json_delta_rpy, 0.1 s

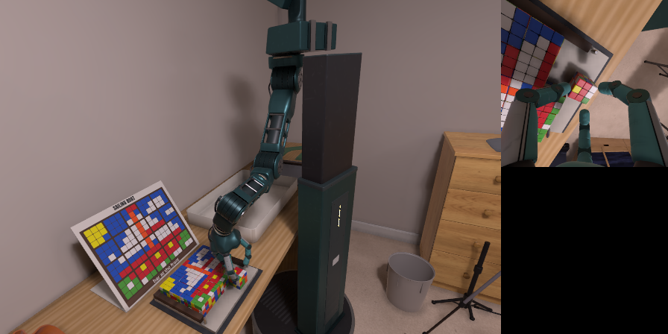R -74 428 861, -13 -17 -98, -93 -32 18, 52, tips 0 -34 152, 29 17 152, -31 18 152. Base. Camera -584 768 1443, 71 -60 -38, -66 -75 -7

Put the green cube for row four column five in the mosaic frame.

{"arm": {"position": {"x": -14.3, "y": -5.4, "z": 0.7}, "grip": 0.37}}
